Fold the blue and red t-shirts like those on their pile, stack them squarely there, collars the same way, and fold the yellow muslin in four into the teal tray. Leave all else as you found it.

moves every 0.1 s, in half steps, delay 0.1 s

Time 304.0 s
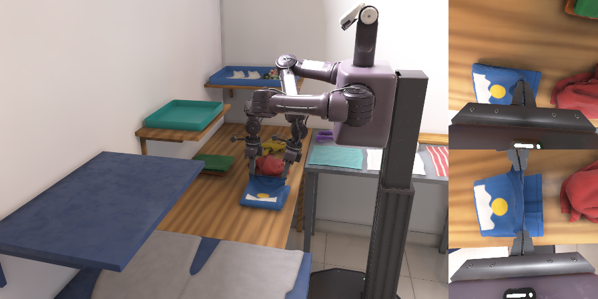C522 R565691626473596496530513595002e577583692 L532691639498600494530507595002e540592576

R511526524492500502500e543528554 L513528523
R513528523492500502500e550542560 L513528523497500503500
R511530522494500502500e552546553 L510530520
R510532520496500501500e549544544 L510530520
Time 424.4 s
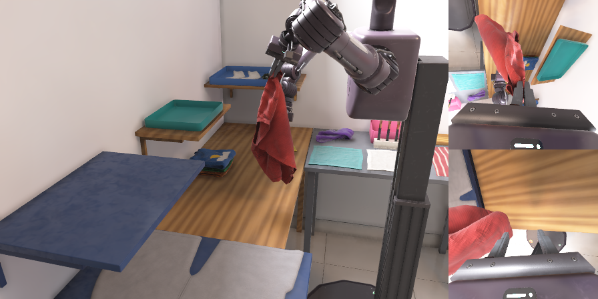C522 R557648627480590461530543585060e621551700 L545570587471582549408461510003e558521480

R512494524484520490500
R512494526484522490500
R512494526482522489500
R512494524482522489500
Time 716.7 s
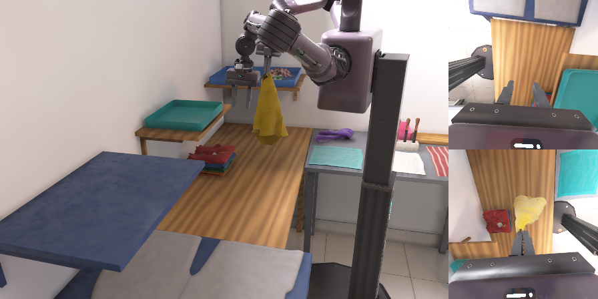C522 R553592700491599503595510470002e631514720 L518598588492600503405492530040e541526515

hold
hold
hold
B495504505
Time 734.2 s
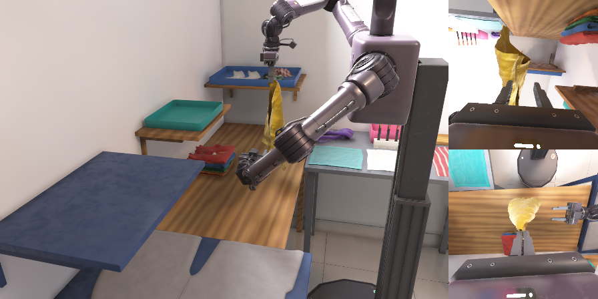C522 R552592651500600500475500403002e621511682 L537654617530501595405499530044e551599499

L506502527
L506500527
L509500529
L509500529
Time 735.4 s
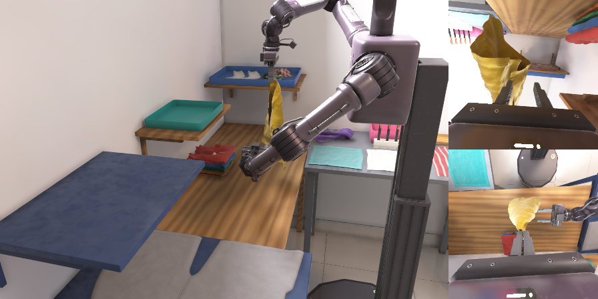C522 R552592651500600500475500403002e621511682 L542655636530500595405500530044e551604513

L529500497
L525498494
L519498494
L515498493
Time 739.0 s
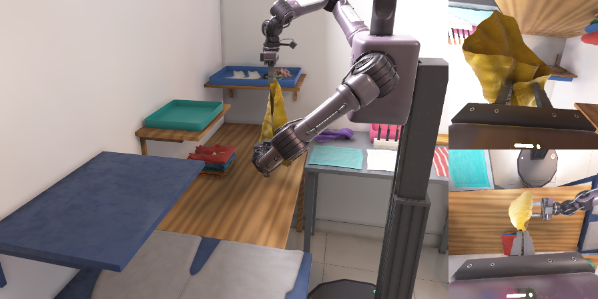C522 R552592651500600500475500403002e621511682 L554656647530500595405500530044e552607520

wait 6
L501498496
hold
hold
hold
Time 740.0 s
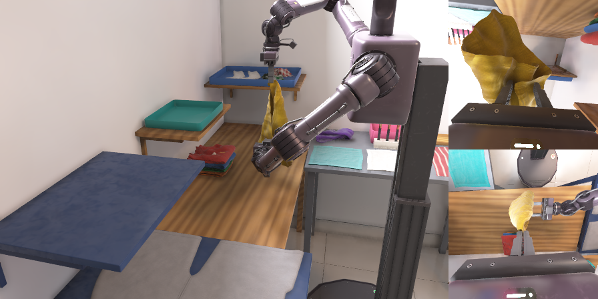C522 R552592651500600500475500403002e621511682 L554656646530500595405500530044e552607519

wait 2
L502498499502500499496
hold
L503498501
L503498503
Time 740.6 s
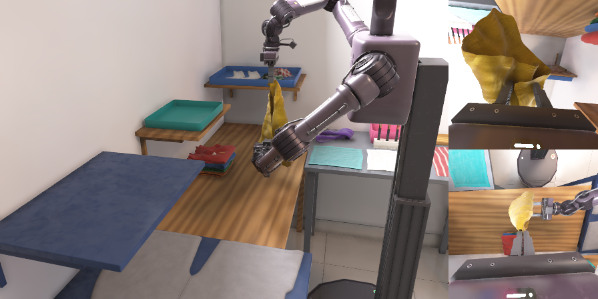C522 R552592651500600500475500403002e621511682 L554656647530499595405500530040e553607520

L504498505
L504498505500500500490
L503496503
L501496504500500500490
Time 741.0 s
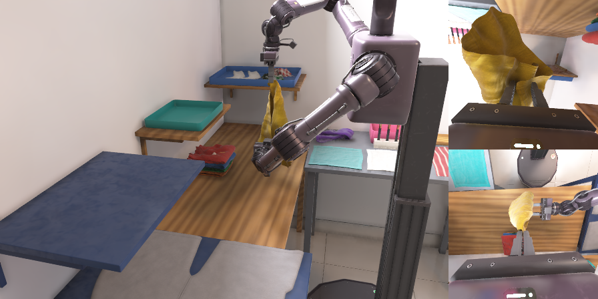C522 R552592651500600500475500403002e621511682 L554656648530499595405500530030e553608521

L499498504
L499498504501500502492
L499498503
L496498499
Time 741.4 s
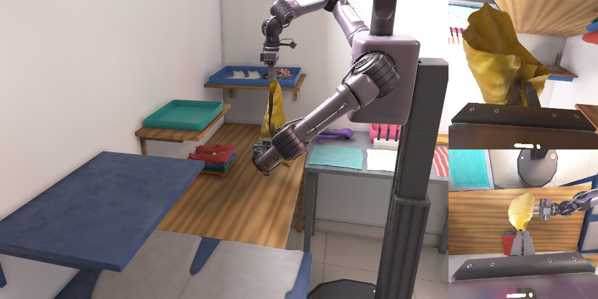C522 R552592651500600500475500403002e621511682 L554655649531499595405500531012e553608522

hold
L499498498
hold
L501498497500500500503
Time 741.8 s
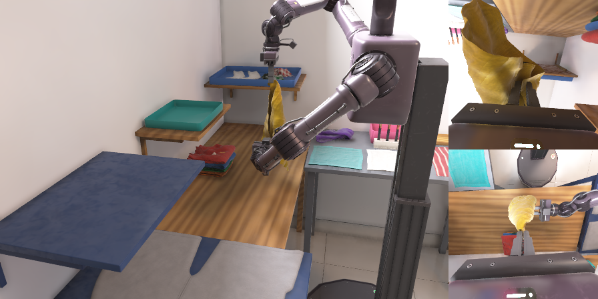C522 R552592651500600500475500403002e621511682 L553655650530499595405499530012e553608522

hold
hold
hold
hold
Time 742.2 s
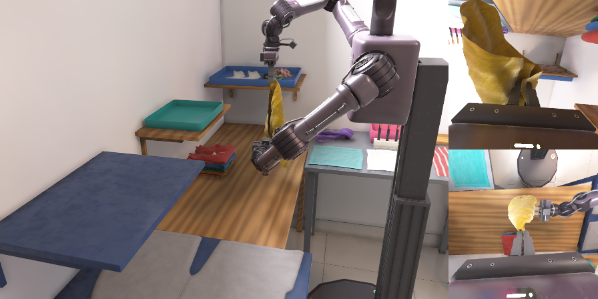C522 R552592651500600500475500403002e621511682 L553655650531499595405500531013e553608522

L501498497500500500497
hold
hold
hold
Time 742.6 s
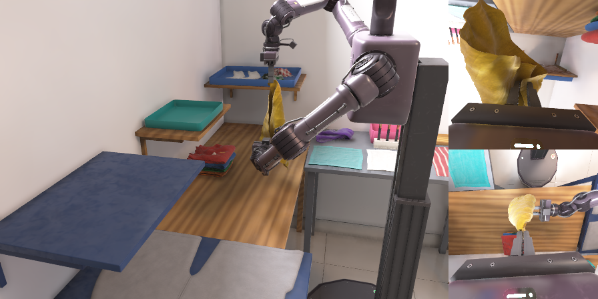C522 R552592651500600500475500403002e621511682 L553655650531500595405500531013e553607522

hold
hold
hold
L501498497500500500503
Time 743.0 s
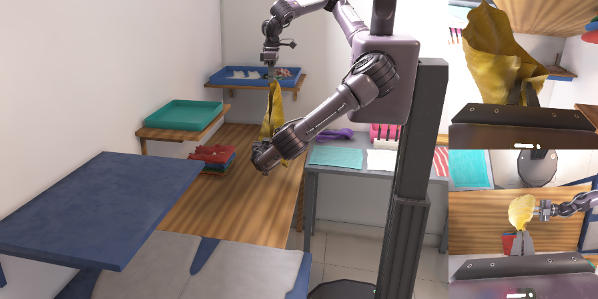C522 R552592651500600500475500403002e621511682 L553655650531500595405500531012e553607522

hold
hold
hold
L501498497500500500497
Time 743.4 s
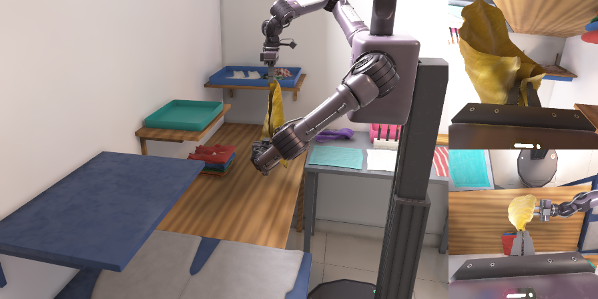C522 R552592651500600500475500403002e621511682 L553655650531500595405500531015e553607522

hold
hold
L504500499500500500509
hold
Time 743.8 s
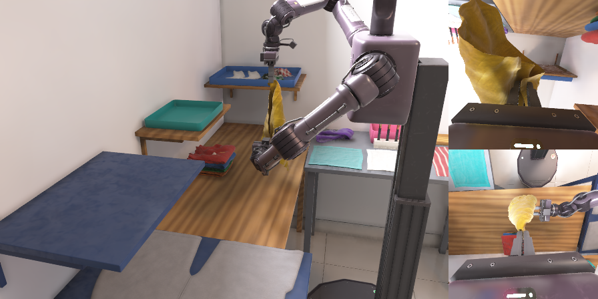C522 R552592651500600500475500403002e621511682 L553655650531500595405500531015e553607522

L501498497
hold
hold
hold
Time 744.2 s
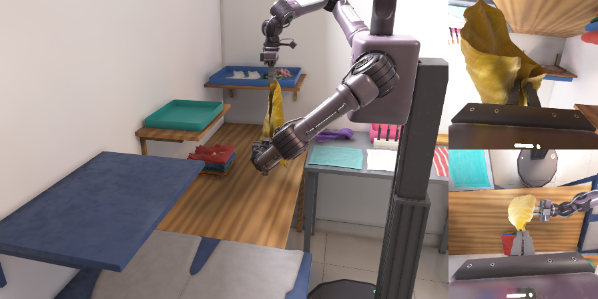C522 R552592651500600500475500403002e621511682 L553655650530500595405500530014e553607522

hold
hold
hold
hold
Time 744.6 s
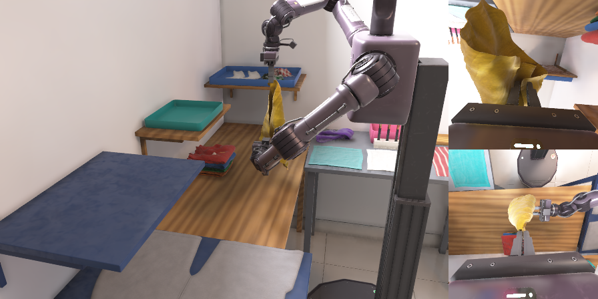C522 R552592651500600500475500403002e621511682 L553655650531500595405500531014e553607522

hold
hold
hold
hold
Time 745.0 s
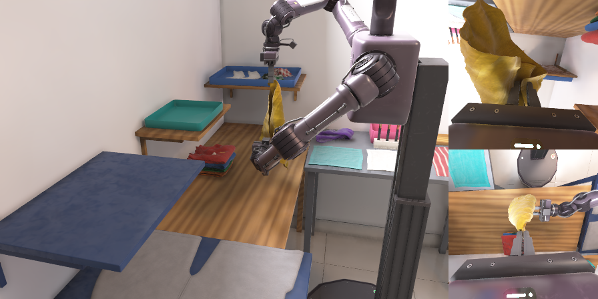C522 R552592651500600500475500403002e621511682 L553655650531500595405500531014e553607522

hold
hold
hold
hold
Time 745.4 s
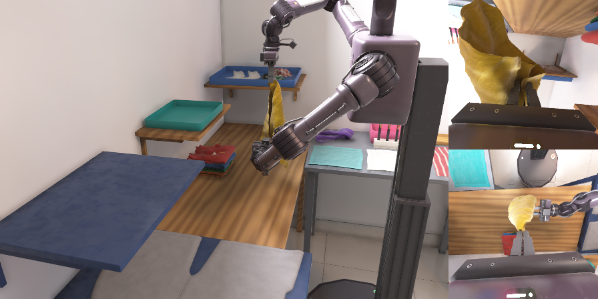C522 R552592651500600500475500403002e621511682 L553655650531500595405500531014e553607522

hold
L503498497500500500493
L503498497500500500493
L501498497500500500493
hold
L502498499501500502495
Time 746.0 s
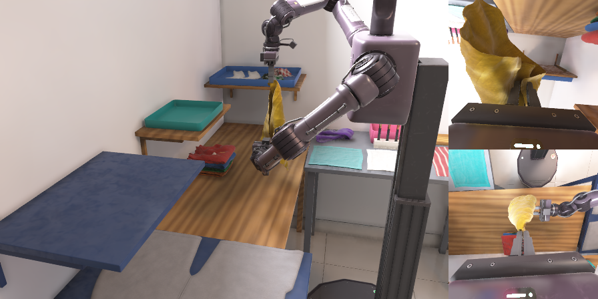C522 R552592651500600500475500403002e621511682 L553655650531500595405500531010e553607522

hold
hold
hold
hold
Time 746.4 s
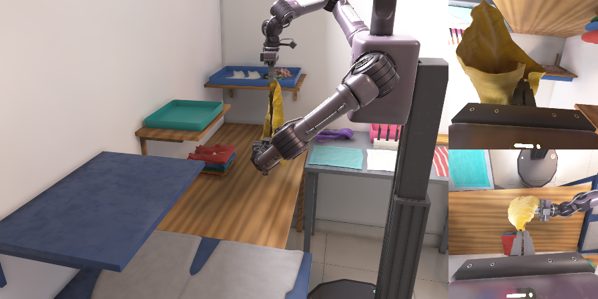C522 R552592651500600500475500403002e621511682 L553655650531500595405499531002e553607522

hold
hold
hold
hold
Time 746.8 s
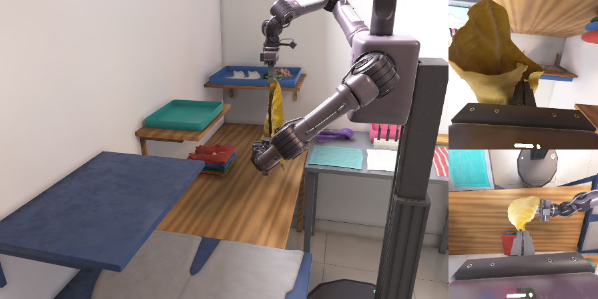C522 R552592651500600500475500403002e621511682 L553655650531500595405499531002e553607522

hold
hold
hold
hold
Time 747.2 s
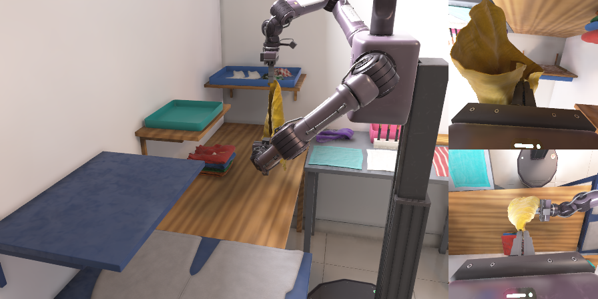C522 R552592651500600500475500403002e621511682 L553655650531500595405499531002e553607522

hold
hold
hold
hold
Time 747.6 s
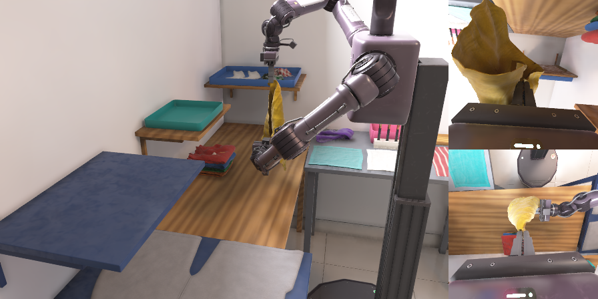C522 R552592651500600500475500403002e621511682 L553655650531500595405499531002e553607522

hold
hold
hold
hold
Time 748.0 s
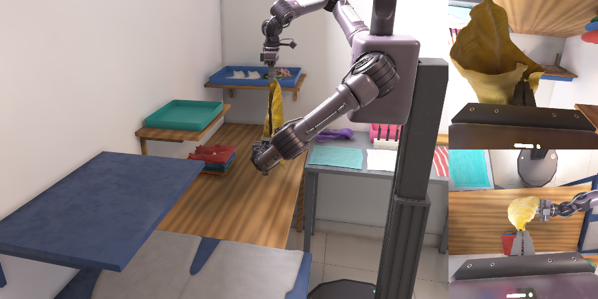C522 R552592651500600500475500403002e621511682 L553655650531500595405499531002e553607522

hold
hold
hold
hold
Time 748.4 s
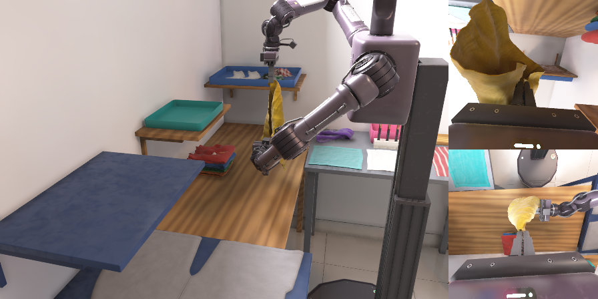C522 R552592651500600500475500403002e621511682 L553655650531500595405499531002e553607522

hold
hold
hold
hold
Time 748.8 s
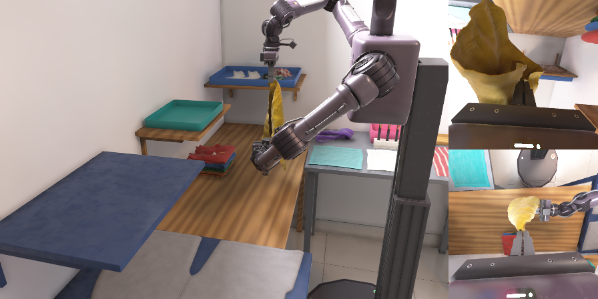C522 R552592651500600500475500403002e621511682 L553655650531500595405499531002e553607522

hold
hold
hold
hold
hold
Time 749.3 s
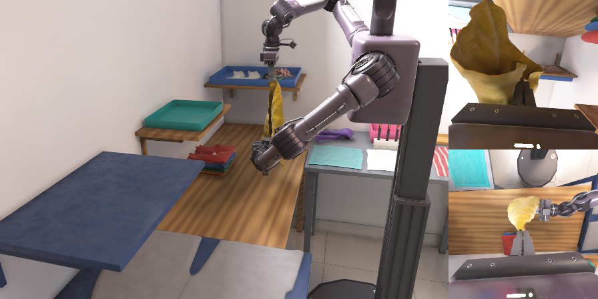C522 R552592651500600500475500403002e621511682 L553655650531500595405499531002e553607522

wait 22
L500498494
L496498489
L493498483
L492496480
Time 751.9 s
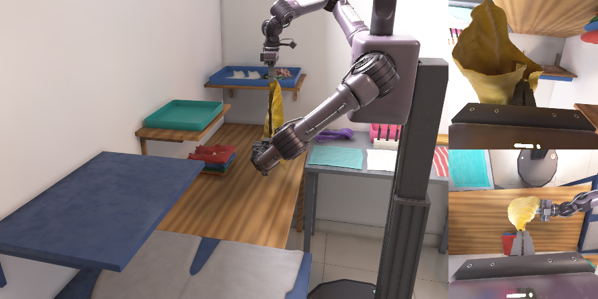C522 R552592651500600500475500403002e621511682 L553655649530500595405499530002e552607522

L490496476501500497500
L490496474
L490496474500500500500
L490494474
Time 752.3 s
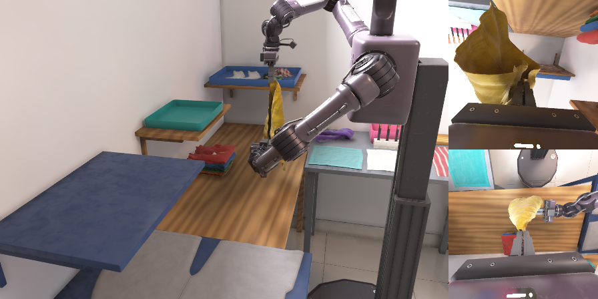C522 R552592651500600500475500403002e621511682 L550655644530499595405500530002e552606517

L490494474498500501500
L490494474496500501500
L488492474496500501500
L490492474496500501500
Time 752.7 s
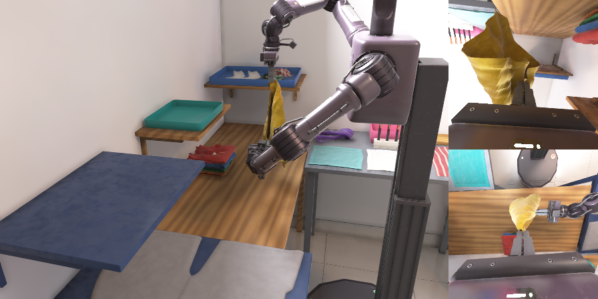C522 R552592651500600500475500403002e621511682 L548654639530501595405500530002e551604513

L490492474496500501500
L490490474496500501500
L490488474496500501500e489478485
L490488476496500501500
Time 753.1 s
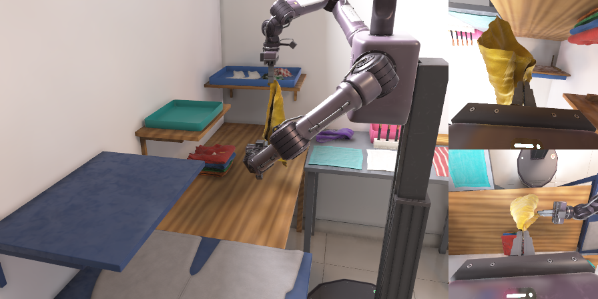C522 R552592651500600500475500403002e621511682 L545652633530504595405500530002e549601508

L491490478496500501500
L494490481
L495492485499500503500
L499494490
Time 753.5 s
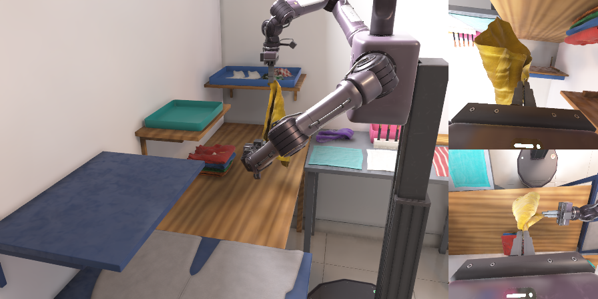C522 R552592651500600500475500403002e621511682 L542650629530507595405501530002e548596504

L500496494498500501500
hold
hold
hold
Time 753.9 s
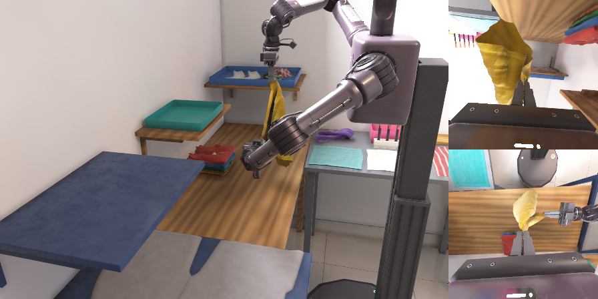C522 R552592651500600500475500403002e621511682 L542650627530508595405500530002e548595503

hold
hold
hold
hold
